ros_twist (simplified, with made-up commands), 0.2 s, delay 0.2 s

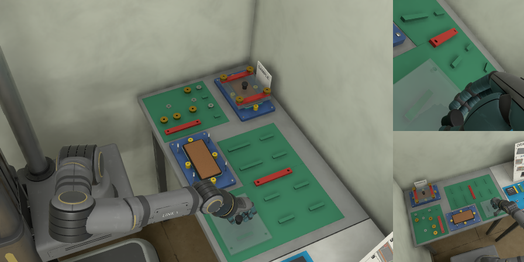R 423 -196 833, 0 0 -100, 100 6 0, 22, tips 13 21 105, 18 56 105, 4 56 105. Base. Camera 89 -765 1923, 23 62 -75, 94 -35 0

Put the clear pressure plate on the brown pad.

twist: {linear: {x: 0.000, y: 0.000, z: 0.000}, angular: {x: 0.00, y: 0.00, z: 0.00}}
gripper: {position: 0.000}
thumb: {thumb_x: 0.000, thumb_y: 0.000, thumb_z: 0.000}
index: {index_x: 0.000, index_y: -0.007, index_z: 0.000}
middle: {middle_x: 0.000, middle_y: -0.012, middle_z: -0.001}
cmd_vel: {linear: {x: 0.000, y: 0.000}, angular: {z: 0.00}}
